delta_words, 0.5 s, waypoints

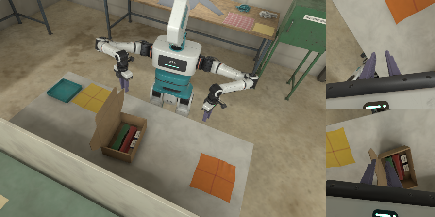R -184 1010 1035, 0 100 0, 71 0 -71, 30. L 366 1101 888, 0 100 0, -67 0 -74, 30. Base. Camera 1327, 5 75 65, 100 -7 0

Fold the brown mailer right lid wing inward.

R left 28 down 8 away 11 ccw 28 L right 0 B500500500
